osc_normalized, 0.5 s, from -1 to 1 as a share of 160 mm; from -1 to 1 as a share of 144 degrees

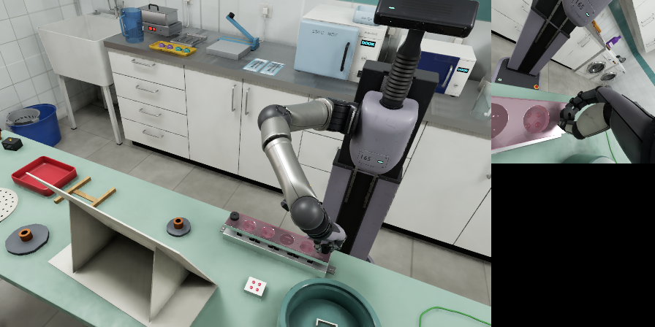R 470 -54 77, 1 -1 -100, -74 67 -1, 18, tips 16 25 104, 20 56 105, 5 55 104, -9 34 50. Base. Camera 1072 -44 765, -74 -30 -61, -42 91 5

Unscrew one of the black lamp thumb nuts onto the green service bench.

[-0.006, 0.000, 0.001, 0.000, 0.001, 0.411, 0.91, 0.000, 0.000, 0.000, 0.000, 0.000, 0.000, 0.001, -0.006, -0.001, 0.000, 0.011, -0.018, 0.000, 0.000, 0.000]
